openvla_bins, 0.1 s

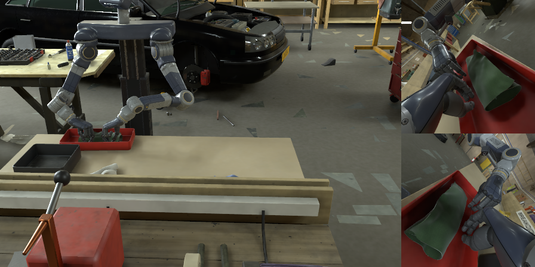R -577 41 2009, 12 96 24, 99 -10 -10, 5, tips 15 37 125, 24 57 126, 6 57 126, -10 40 66, -21 39 59. L -460 40 2009, -12 96 25, 99 12 0, 5, tips 15 -37 125, 24 -56 125, 6 -57 126, -10 -40 66, -21 -39 60. Base. Camera 1744, -1 -90 -43

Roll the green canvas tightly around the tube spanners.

128 130 129 128 127 130 12 128 128 128 128 128 128 128 128 128 128 128 128 128 128 128 127 130 129 127 128 127 14 128 128 128 128 128 128 128 128 128 128 128 128 128 128 128 128 128 128
